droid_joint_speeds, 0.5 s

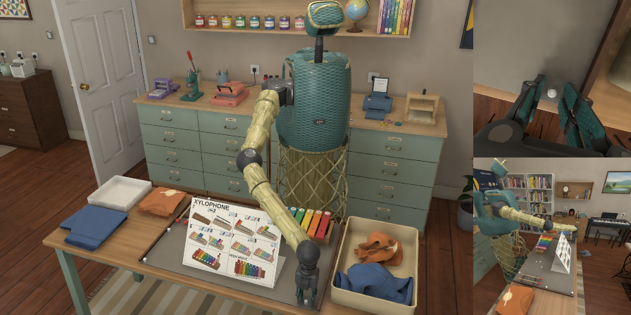R joints 74 18 83 49 87 72 52, 940 -125 36, 0 1 -100, 32 95 1, 33. Torso joints 784. Base. Camera 2045 -275 1266, -87 -7 -48, -5 100 -5

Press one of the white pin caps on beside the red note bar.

[-0.01, -0.02, 0.00, -0.05, 0.01, 0.01, -0.03, 1.00, 0.000, 0.000, 0.000, 0.000]
